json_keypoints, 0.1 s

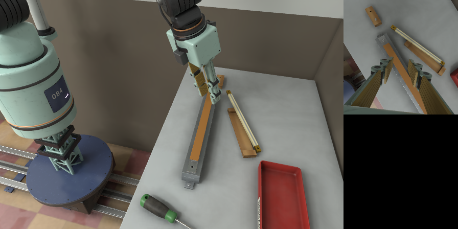R 765 -9 118, 27 20 -94, 77 -63 9, 47. Camera 815 -641 600, -20 70 -68, 96 27 -1
{"arm": {"points": [733.0, -33.2, 231.3, 739.8, 11.5, 115.3, 791.1, -30.5, 121.2]}}

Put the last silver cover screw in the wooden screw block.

{"arm": {"points": [742.8, 7.4, 230.3, 736.3, 42.3, 110.9, 795.9, 13.6, 117.8]}}
